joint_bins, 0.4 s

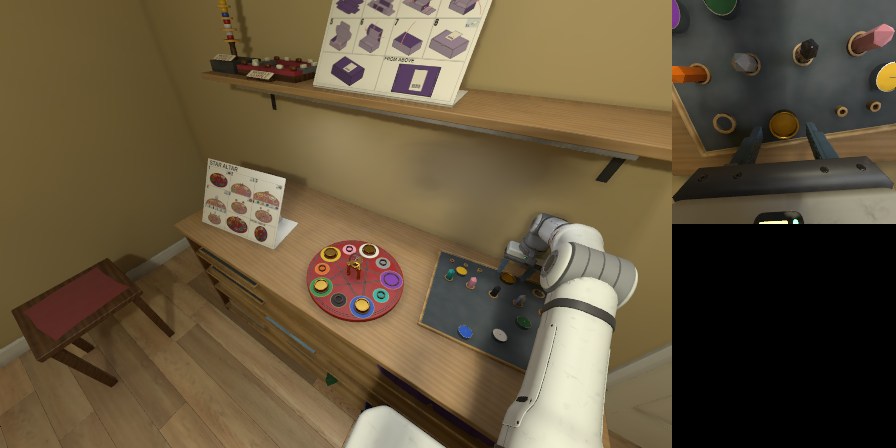R joints 3 65 52 0 62 -3, 787 -38 49, 1 0 -100, 0 100 0, 62. Torso joints 483. Base. Camera -6 197 743, 63 42 -65, 55 -83 0

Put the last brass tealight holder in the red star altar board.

128 130 127 128 127 128 143 128 128 128 128
